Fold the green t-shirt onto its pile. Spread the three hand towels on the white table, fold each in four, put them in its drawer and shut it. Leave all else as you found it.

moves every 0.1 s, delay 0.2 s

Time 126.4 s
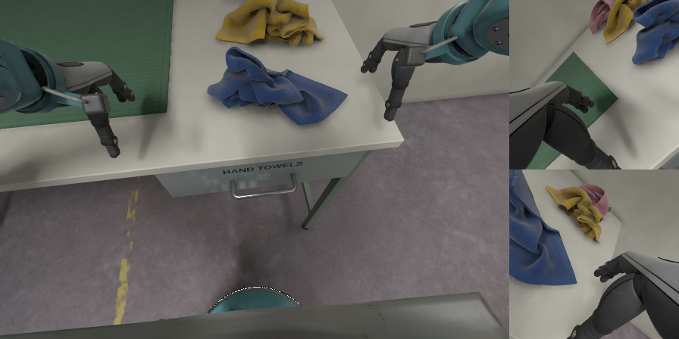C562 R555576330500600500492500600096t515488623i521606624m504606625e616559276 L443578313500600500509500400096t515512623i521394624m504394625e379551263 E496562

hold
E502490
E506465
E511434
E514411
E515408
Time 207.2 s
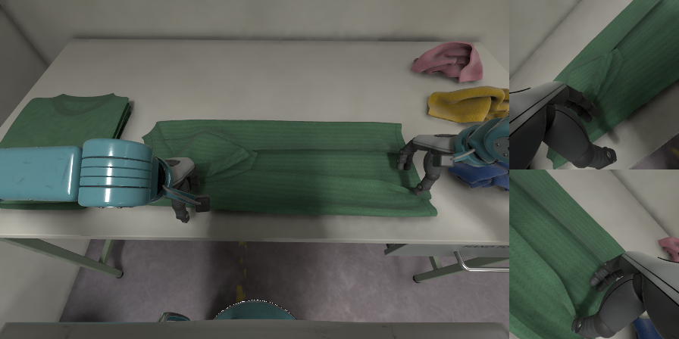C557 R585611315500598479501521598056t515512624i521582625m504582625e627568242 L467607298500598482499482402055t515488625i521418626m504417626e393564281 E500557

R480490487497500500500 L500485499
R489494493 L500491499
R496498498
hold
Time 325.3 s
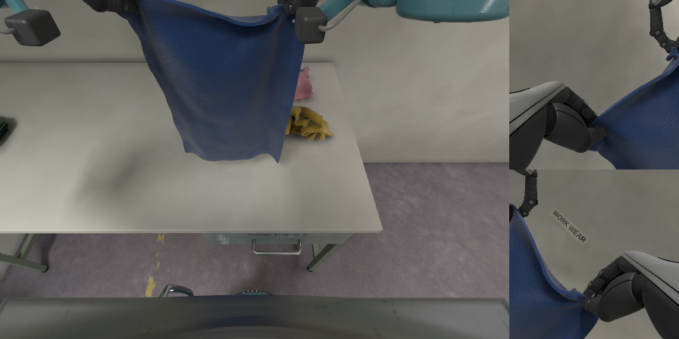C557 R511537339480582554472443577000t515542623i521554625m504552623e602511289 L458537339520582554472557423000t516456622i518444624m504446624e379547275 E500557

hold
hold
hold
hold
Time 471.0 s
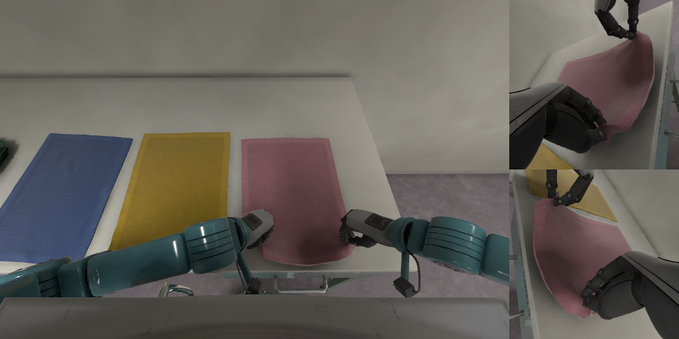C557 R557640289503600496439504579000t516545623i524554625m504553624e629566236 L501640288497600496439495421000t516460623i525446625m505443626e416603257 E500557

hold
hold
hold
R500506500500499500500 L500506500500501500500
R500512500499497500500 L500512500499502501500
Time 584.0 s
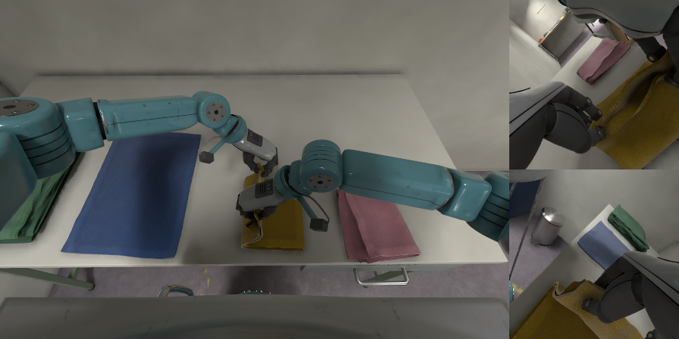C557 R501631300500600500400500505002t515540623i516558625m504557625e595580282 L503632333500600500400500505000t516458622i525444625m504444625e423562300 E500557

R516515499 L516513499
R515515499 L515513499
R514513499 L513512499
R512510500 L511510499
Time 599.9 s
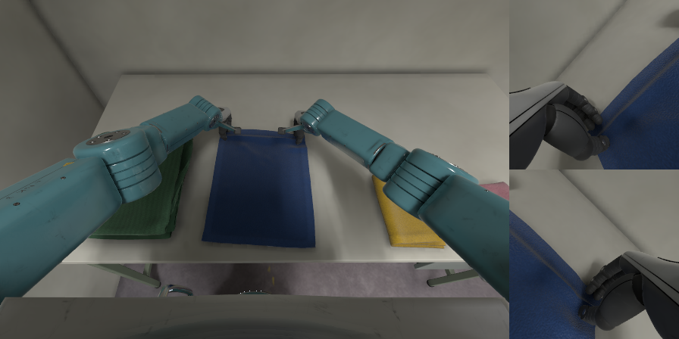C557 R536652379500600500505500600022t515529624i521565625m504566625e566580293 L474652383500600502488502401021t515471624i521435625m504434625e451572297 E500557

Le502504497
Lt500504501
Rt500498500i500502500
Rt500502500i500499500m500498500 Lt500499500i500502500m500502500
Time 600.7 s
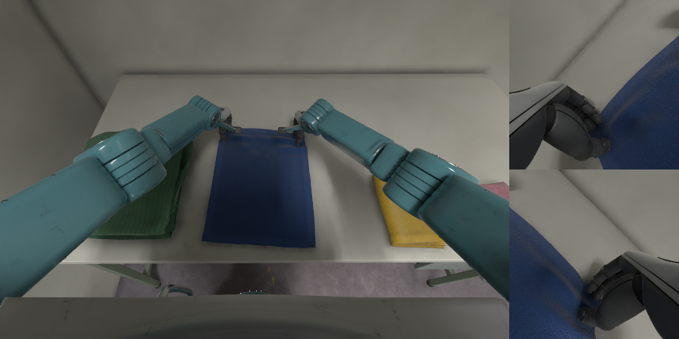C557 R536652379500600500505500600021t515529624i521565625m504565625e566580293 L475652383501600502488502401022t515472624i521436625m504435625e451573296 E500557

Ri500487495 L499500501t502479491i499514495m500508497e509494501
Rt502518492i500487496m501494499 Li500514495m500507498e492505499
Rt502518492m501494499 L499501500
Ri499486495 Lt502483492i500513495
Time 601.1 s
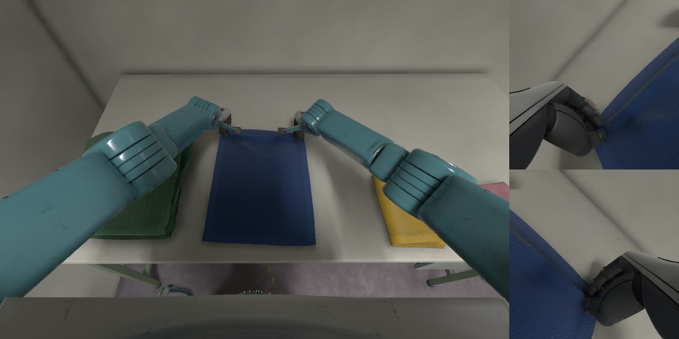C557 R535652378500600500505500600002t516542620i521558623m504560623e565580293 L474652383500600502488502401003t515459621i520442623m504441623e456570297 E500557

Rt501517493i499487495m500494498 Lt502486495i499511497m501505499
Rt501515494i499489496
Rm500495498 Lm500506498
Rt501514494 Lt501486495m500506498
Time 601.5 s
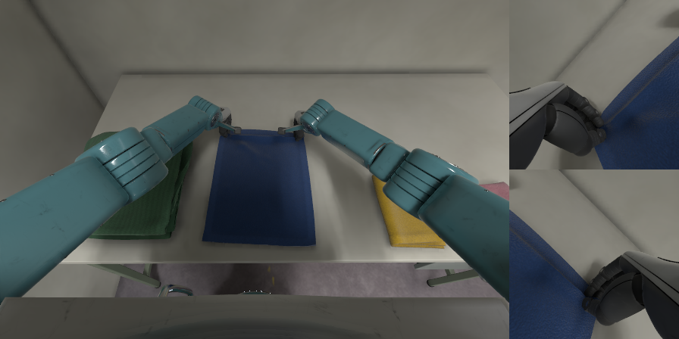C557 R536652379500600500505500600002t517541621i521557623m504559624e566580293 L474652383500600502488502401003t516460622i521442624m504441624e452573296 E500557

Rt502521491i499484494m500492497 L499502499t502483493i499513495m500507498
Rt502522490i499483493 L499503499e508495501
Le514492502
Rm501492497 Lt502483493
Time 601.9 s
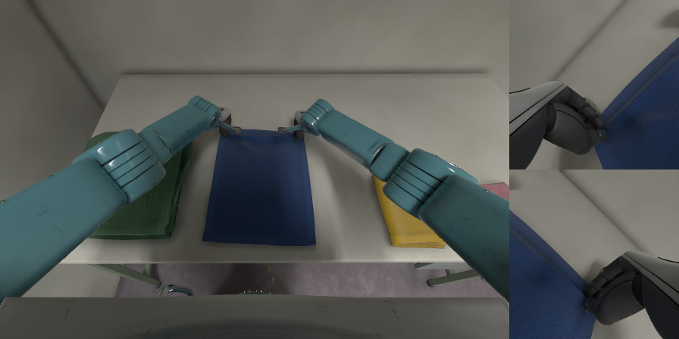C557 R535652379500600500505500600001t516541622i520557624m504558624e566580293 L474652383501600502488502401002t516460622i521443624m504442625e451573296 E500557

Rt503521490i501484493 Lt502484494
Rt503520491i501484494 Li500512496
Rt503523489i501483493m501492496 Lt503477490i499517493m500509496
Rt503524489i501482493 L499503499499500501500t503474488i499519492m501510496
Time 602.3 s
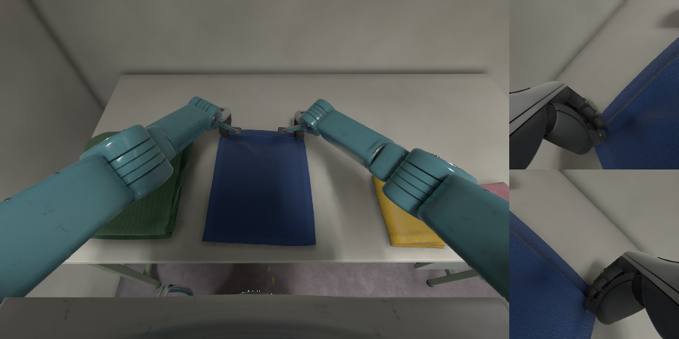C557 R535652379500600500505500600001t516542622i519557624m504558624e566580293 L475652383501600502488502401002t515460623i521443624m504443625e454571296 E500557

Ri500482492m500491496 Lt503474487
Lt504474487i499519491m501510495
Rt502525488i498481492 Lt503473487i498519491m500511495
Ri502481492
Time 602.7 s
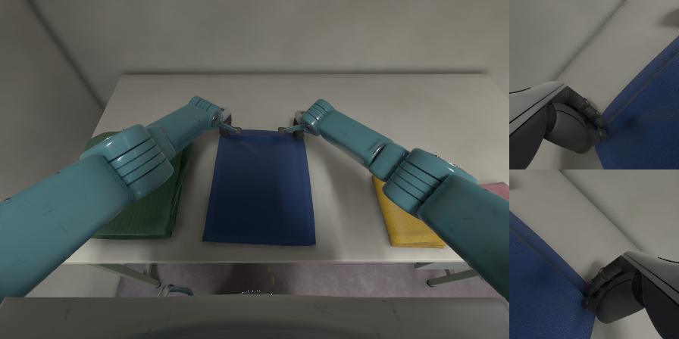C557 R536652379500600500505500600001t516542622i519557624m504557624e566580293 L474652383500600502488502401001t516460623i522444625m505443625e454571296 E500557

hold
Rm501491496 Li502520491
hold
hold
hold
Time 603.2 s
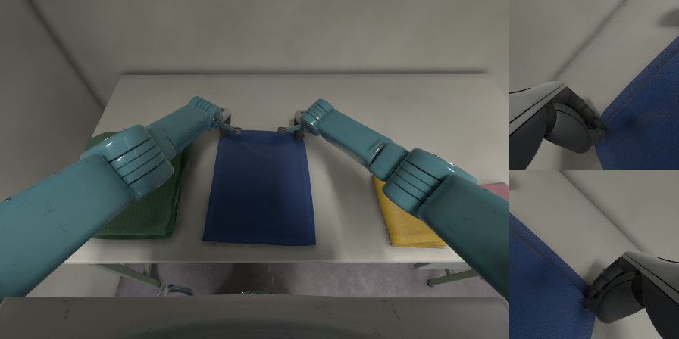C557 R535652379500600500505500600000t516541622i519557625m504557624e566580293 L474652383500600502488502401000t514459623i518444624m504445624e454571296 E500557

hold
hold
Ri501480491
hold
Rt503526487
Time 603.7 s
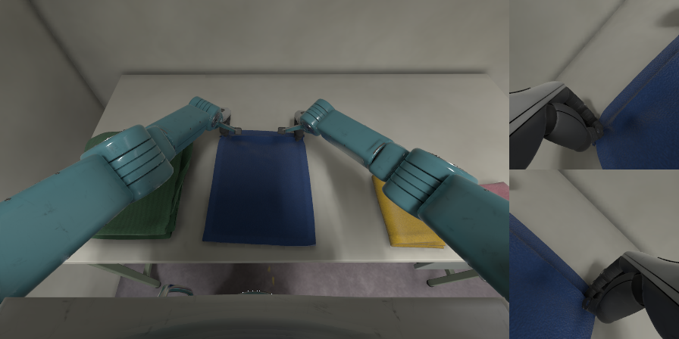C557 R535652379500600500505500600000t516541622i519557625m504557624e566580293 L474653383500600502488502401000t514454621i517447624m504449623e454571296 E500557

Rm500490496
hold
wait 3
R501498498 L500496501500499500500e479508499
R501493497 L500491499499498500500e464513498
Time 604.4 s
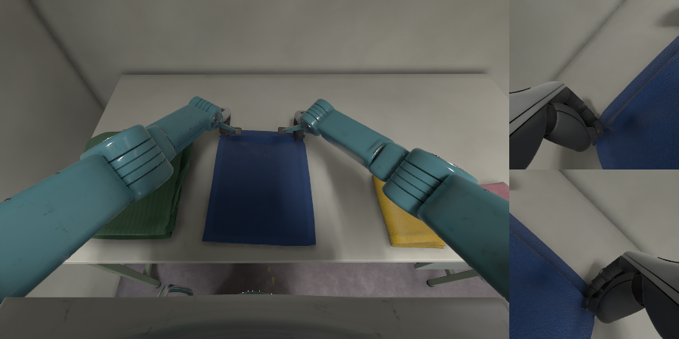C557 R535652379500600500505500600000t517541623i521556625m503556624e566580293 L474653383500600502488502401000t514454621i517446624m504449623e454571296 E500557

R501487497501500500500 L499487496499497499500m500505498e462511498
R500480496 L500481494500496499500e467506498
R501477494 L500477493501497500500
R500476492501501500500 L500476491501498500500t501507503i504497501m500497502
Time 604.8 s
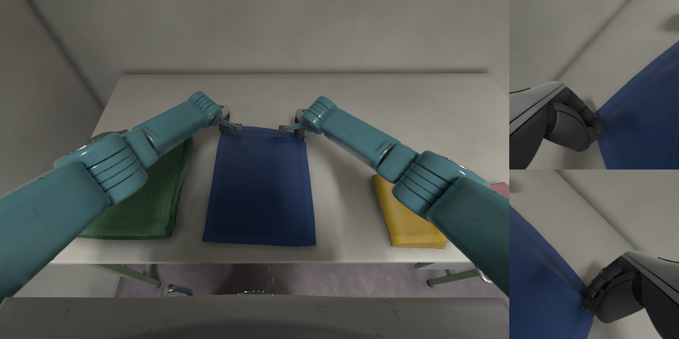C557 R536649377500600501505500600000t517541623i521556625m503556624e570581291 L474649382500600501490501400000t514454621i517446624m504449623e443575295 E500557

R499477490 L499477488500498500500t501503503i504501501m500501502
R499477485 L499476484m500500502
R499477481500499500500 L499476480500500500500i501504500
R499478477 L499477477501500500500i500504500
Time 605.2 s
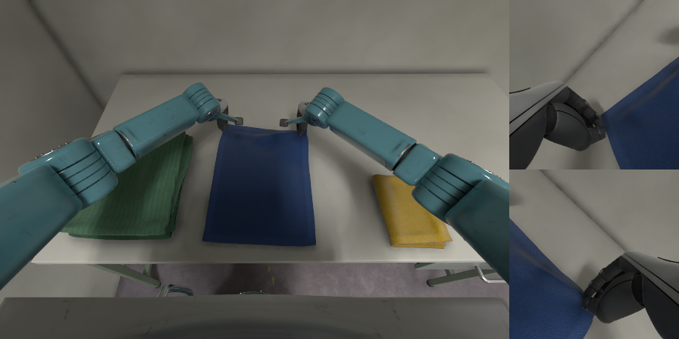C557 R536638374500600502506498600000t517541623i521556625m503556624e577580290 L474638377500600502495502400000t515457624i520445625m504449625e431576294 E500557

R499481477501500500500 L499481476t500497499i500503499m501502499
R500489485 L499490485
L500497495
hold
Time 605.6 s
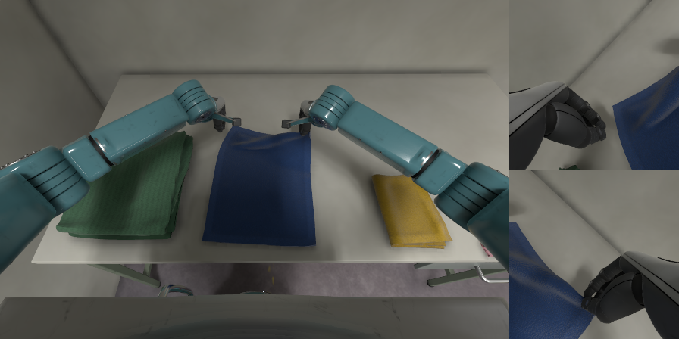C557 R535630364500600504505496600000t517541623i521556625m503556624e586581286 L474629368500600504495504400000t515457624i521447626m504450625e420577291 E500557

Lt500497499
hold
hold
R500500500 L500500500
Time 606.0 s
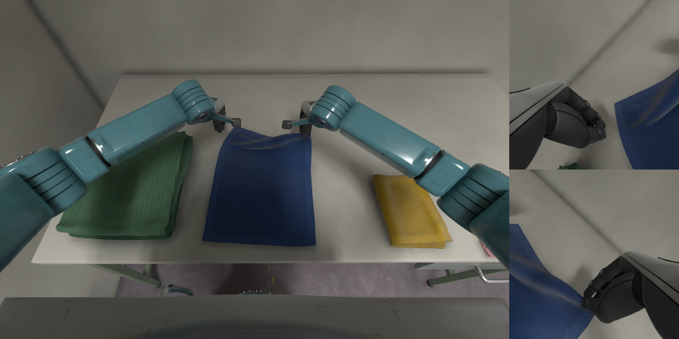C557 R535629364500600503505497600000t517541623i521556625m503556624e587581286 L474629367500600503495503400000t515457624i521446625m505450625e419578291 E500557

hold
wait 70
R500499500 L500503500e503509496
Re502505502 L500507500e507521493
Re504509503 L500513500e509530492
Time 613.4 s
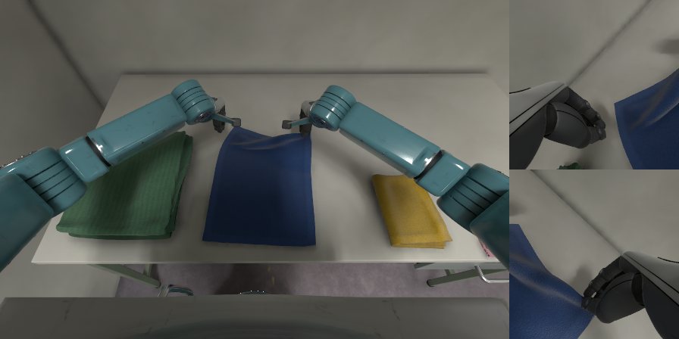C557 R535629364500600503505497600000t517541623i521556625m503556624e586581286 L474629367500600503495503400000t515457624i521446625m505450625e419577291 E500557

Re505512505 L500516500e509533492
Re505513505 L500517500e509534493
Re504513506 L500517500e509533493
Re504512506 L500516500e510530494
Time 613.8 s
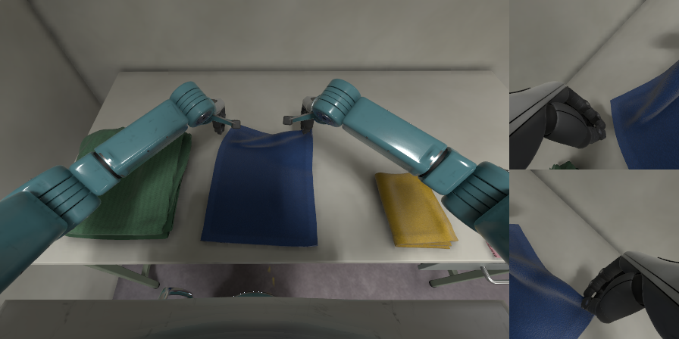C557 R535624362500600504505496600000t517541623i521556625m503556624e588579286 L474630366500600503495503400000t515457624i521446625m505450625e422583286 E500557

R500500500e503510505 L500513500e510526494
Re502508503 L500509500e510520494
Le510514494
hold
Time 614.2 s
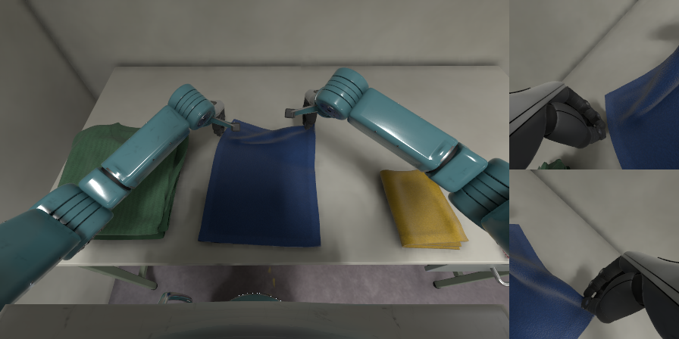C557 R535617360500600504505497600000t517541623i521556625m503556624e589578286 L474629364500600503495503400000t515457624i521446625m505450625e426589281 E500557

hold
hold
hold
L502501504500503500500
L504501508500507500500t500498499m500500499
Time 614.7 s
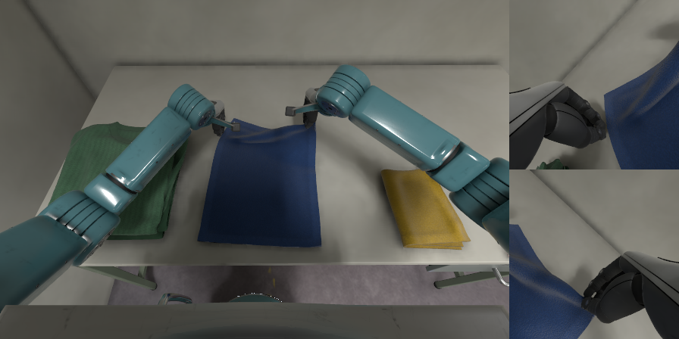C557 R535616360500600504505497600000t517541623i521556625m503556624e589578286 L474629364500600503495503400000t515457624i521446625m505450625e429592280 E500557

L506501512500509500500t500504500i500497500m499495500
L507500514500510500500i500499500
L509501514499510500500t500510501i500494500m500491501
L509501515499509500500t500505500i500498500m500496500
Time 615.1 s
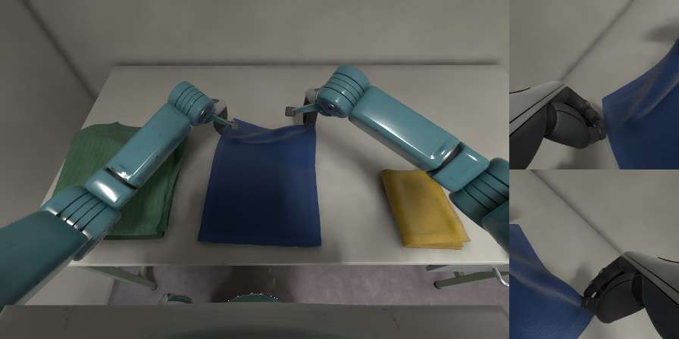C557 R535616360500600503505497600000t517541623i521556625m503556624e589578286 L475629366500600503488503401000t515457624i521446625m505449625e430590282 E500557

L508502515500509500500t500508500i500493500m500493500
L508502514500509500500t500502500i500498500m500498500
L508504514500508500500t500507500i500493500m500493500
L508506514499508500500t500503500i500497500m500497500
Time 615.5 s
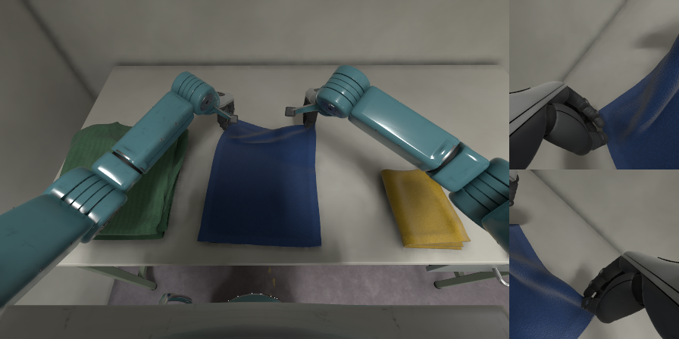C557 R535616360500600503505497600000t517541623i521556625m503556624e589578286 L479630373500600502473502404009t515465624i521441625m504441625e433585287 E500557

L507509512499508500500t500508500i500493500m500493500
L506510510500507500500t500511500i500489500m500489500
L504510507500505500500t500513500i500488500m500488500
L503511504
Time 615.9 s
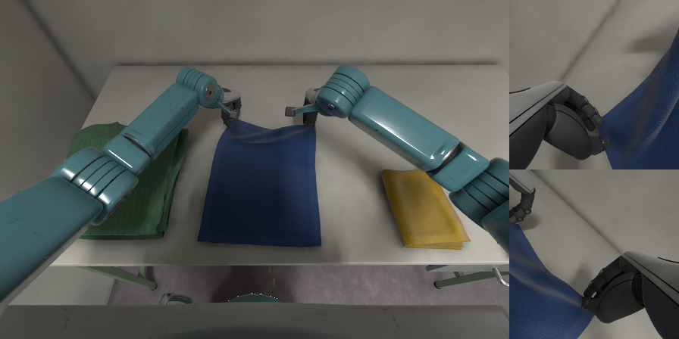C557 R535616360500600503505497600000t517541623i521556625m503556624e589578286 L482632378500600500461500408021t515471624i521435625m504435625e439579292 E500557

L502512503i500496500
L500512502
L501510501
L500508501
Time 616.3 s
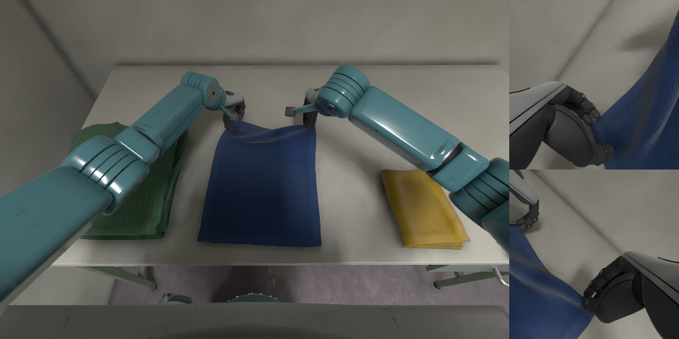C557 R535616360500600503505497600000t517541623i521556625m503556624e589578286 L483637381500600500457500410045t515483624i521423625m504423625e444576294 E500557

hold
hold
L499504499t501499500
hold
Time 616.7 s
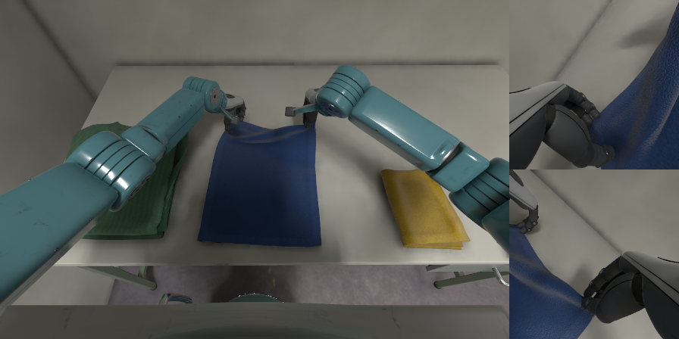C557 R535616360500600503505497600000t517541623i521556625m503556624e589578286 L483640381500600501457501410047t515485624i521423625m504423625e447574295 E500557

Lt501498500i500499500m500499500
Lm500499501
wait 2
Lt501498501
Rt502527487
Lm501498500
Li500499501
hold
Ri499479491
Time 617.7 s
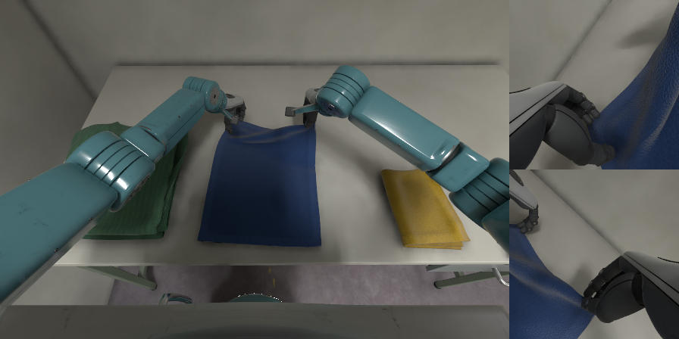C557 R535616360500600503505497600000t517541623i521557625m503556624e589578286 L483639381500600501457501410046t515484625i521423625m504423626e447574295 E500557

Rm502490496 Lt500498499
Lm499500500
Rt503528486
Rm500490495
Li500499499
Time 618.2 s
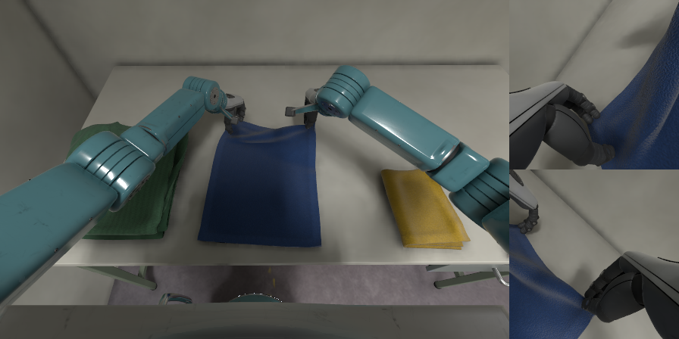C557 R535616360500600503505497600000t516541623i518556625m504555625e589578286 L483639381500600501457501410046t515483624i521423626m505422625e447574295 E500557

Ri501479490
Lm500501500
hold
hold
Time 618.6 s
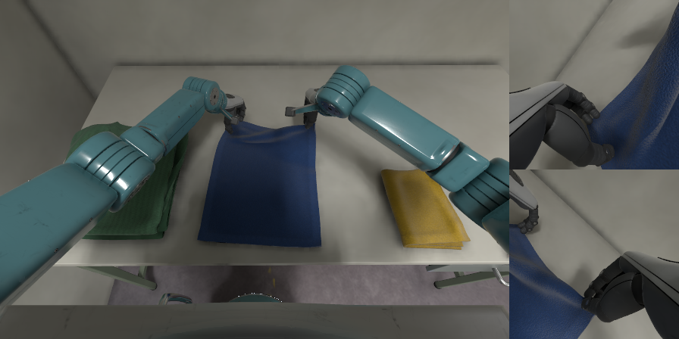C557 R535616360500600503505497600000t517541623i521556625m503555625e589578286 L483640381501600501457501410046t515483624i521423625m504422625e447575295 E500557

Lt500500501
Rt501529486
hold
Li500500501
Lt500501500
hold
Lt500501499
hold
Lm500500501
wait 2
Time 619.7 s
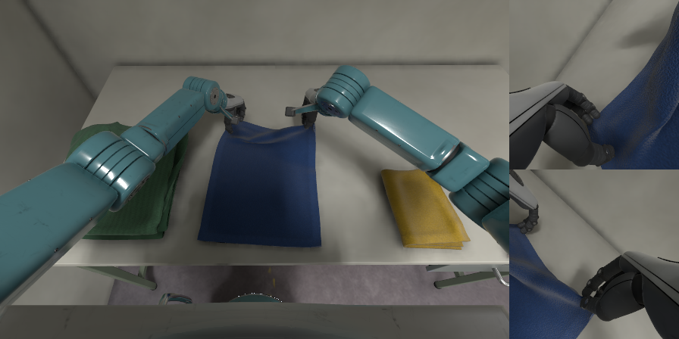C557 R535616360500600503505497600000t518541624i524556625m503555625e589578286 L483639381501600501457501410046t515483624i521423626m504423625e447574295 E500557

Rm501490495
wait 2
Lt500501501i500499500m501500500
Li500501499m500502499
Lt500499500i500503499
Lt500494499i500505499m500503499
Lt501490498i500507499m500504499
Lt501490499i500507500
Lt501485498i500509499m500505500
L499503498i500508499m500505500
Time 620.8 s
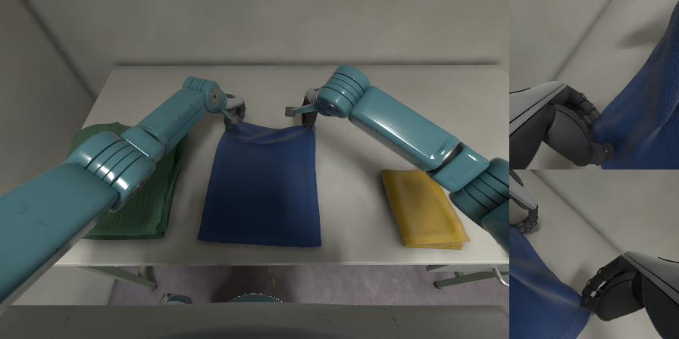C557 R535616360500600503505497600000t518541624i524556625m503554625e589578286 L483640381500600501457501410038t515480624i521428625m504426624e447574295 E500557

Lt500490498i500508499m500506500
Rm501492496 Lt500497500i500504500
Lt500501500i500501500m500503500
L499502498t500503501i500499500m500501500
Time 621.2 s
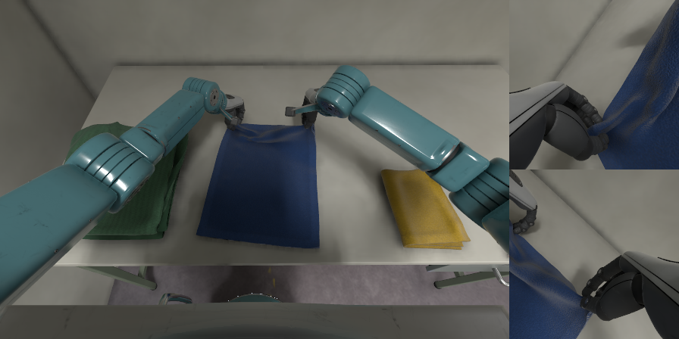C557 R535616360500600503505497600000t518542623i524556625m504553624e589578286 L483640381500600501457501410016t516466622i521437624m504433624e446575295 E500557

Rt501529485i495479490 Lt499506502i500496501m500498501
Lt499509502i500493501m500496501
Lt499509502m500496501
Lt500508501i500494501m500496501
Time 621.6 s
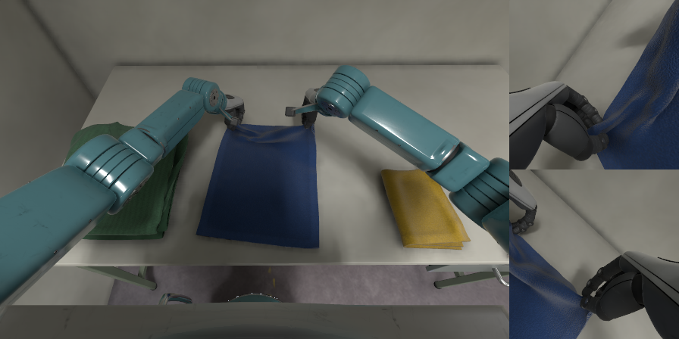C557 R535616360500600503505497600000t518542623i524556625m504553624e589578286 L483640381500600501457501410017t516467623i521437624m504435624e446576294 E500557

Lt500504501i500496501m500498501
Lt500499500i500499500
Rm501492496 L499504498t500493500i500503500m500502500
Lt501489498i500506499m500503499
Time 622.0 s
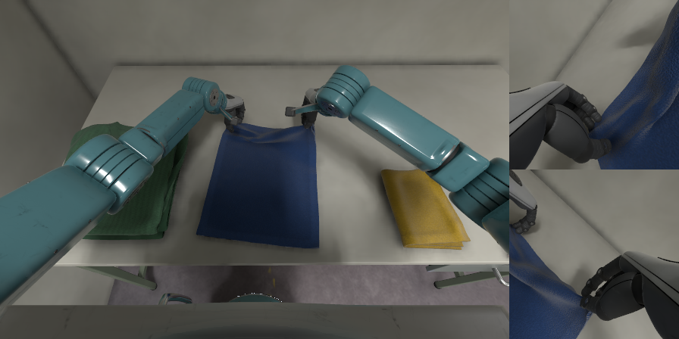C557 R535616360500600503505497600000t519542623i525556625m504552624e589578286 L483640381500600501457501410029t515475624i521431625m504431625e446576294 E500557

Lt501488497i500507499m500504499
Lt501493498i500504499
L498503498t500496499i500503500m500503500
Li500502500
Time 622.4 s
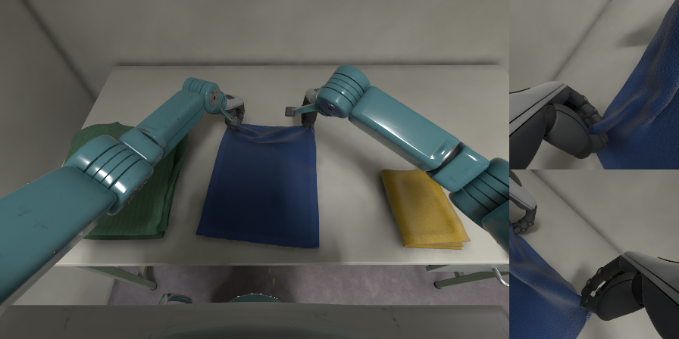C557 R535616360500600503505497600000t519542623i525556625m504552624e589578286 L483640381500600501457501410014t516464622i521436624m504434624e446576294 E500557

Lt501491497i500507498m500504499
L499503498t501489497i500508498m500505499
Lt501485495i499510497m500506498
L498502498t501486495i499510497m500505499
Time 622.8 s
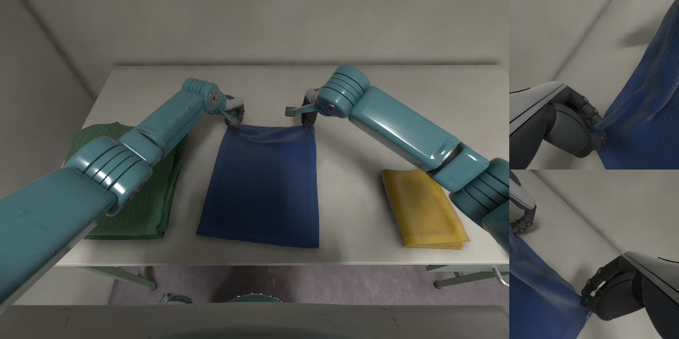C557 R535616360500600503505497600000t519542623i525556625m504552624e589578286 L483640380500600501457501410008t516461621i521439624m504437624e445576294 E500557

Lt501488495i499509497m500504499
Lt501486494i500510497m500505499
L499503498m500505499
Lt502480491i500515495m500508498
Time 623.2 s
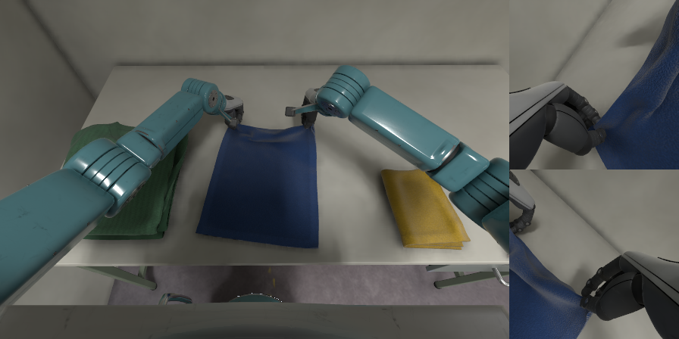C557 R535616360500600503505497600000t519542623i525556625m504552624e589578286 L483640380500600501457501410004t516459621i520441624m504439623e444577294 E500557

Lt502479490i499515494
L499503498
Lt502477489i499516493m501508497
L498503498
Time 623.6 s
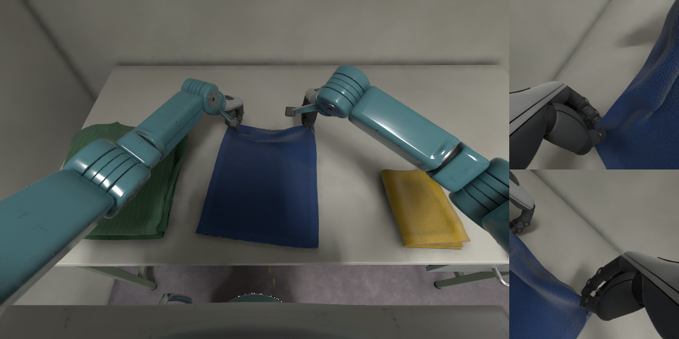C557 R535616360500600503505497600000t519542623i525556625m504552624e589578286 L483640380501600501457501410003t517459622i521442624m504441624e444577293 E500557

Lt502477489i499517493m501509497
Lt502476489
L499503498
hold
Lt503476488i500518492m500510496
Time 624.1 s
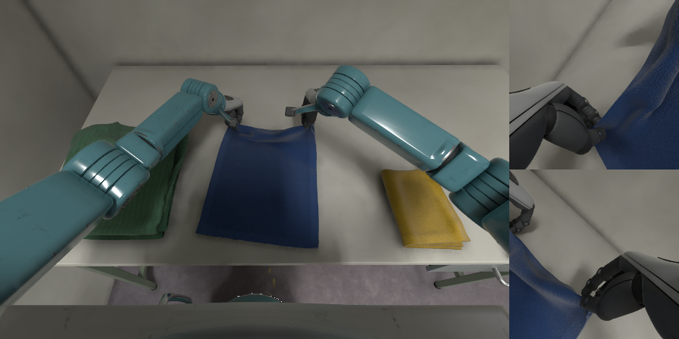C557 R535616360500600503505497600000t519542623i525556625m504552624e589578286 L483640380501600501457501410002t516458622i520441624m504441624e444578293 E500557

hold
hold
hold
hold
L499503498i497519492
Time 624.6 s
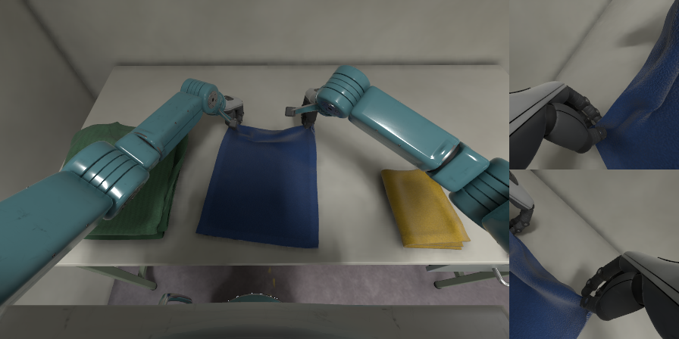C557 R535616360500600503505497600000t519542623i525556625m504552624e589578286 L483640380500600501457501410001t518458622i523441624m503443624e443578293 E500557

hold
Lt502476488
hold
Lt503475488
hold
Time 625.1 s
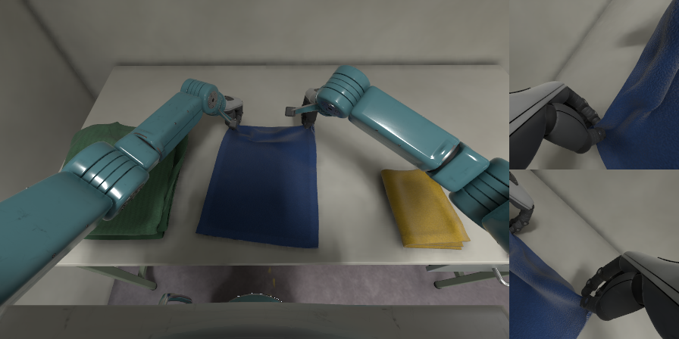C557 R535616360500600503505497600000t519542623i525556625m504552624e589578286 L483640379501600501457501410000t515457622i519441625m503443623e443578293 E500557

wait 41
L498496497500497501500
R501501500 L497488495500495500500e485506496
L498481494501494500500
R501500499 L498476493501494500500m501509497
R502499499 L498475491501494500500
